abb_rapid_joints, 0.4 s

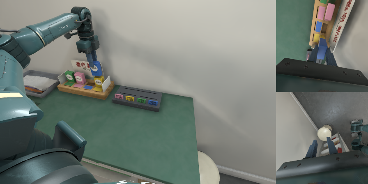R joints 84 58 -71 115 -99 102 147, 445 -263 184, 20 -8 -98, -98 3 -20, 32. L joints 104 74 -96 67 -90 98 104, 443 581 185, 1 1 -100, 93 36 1, 26. Torso joints 349. Base. Head 36 40. Camera 98 50 486, 62 45 -64, 59 -81 0
T_ROB_R: MoveAbsJ [84.2,57.5,-70.7,115.2,-99.0,102.0,146.7], vmax, fine, tool0;
T_ROB_R: g_MoveTo 32.4;
T_ROB_L: MoveAbsJ [104.4,74.5,-95.9,67.4,-89.9,98.2,103.6], vmax, fine, tool0;
T_ROB_L: g_MoveTo 25.7;
Set_torso [348.9];
Set_base [0.0,0.0,0.0];
Set_head [35.9,40.1];

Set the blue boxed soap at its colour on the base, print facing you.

T_ROB_L: MoveAbsJ [103.4,75.6,-95.5,59.8,-91.3,97.4,94.9], vmax, fine, tool0;
T_ROB_L: g_MoveTo 21.9;
Set_head [35.7,40.1];
